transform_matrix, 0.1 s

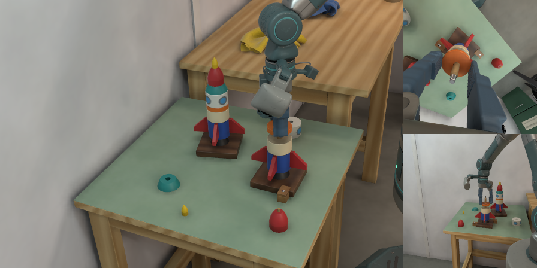R 422 312 162, -3 6 -100, -34 94 7, 55. Base. Camera 151 1320 823, 36 -77 -54, -92 -38 -7
matrix: -0.939 -0.343 -0.027 0.422 -0.344 0.937 0.060 0.312 0.005 0.066 -0.998 0.162; gripper: 0.055
base: 0.000 0.000 0.000

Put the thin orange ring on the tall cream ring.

matrix: -0.939 -0.343 -0.020 0.422 -0.344 0.937 0.060 0.311 -0.002 0.063 -0.998 0.141; gripper: 0.050
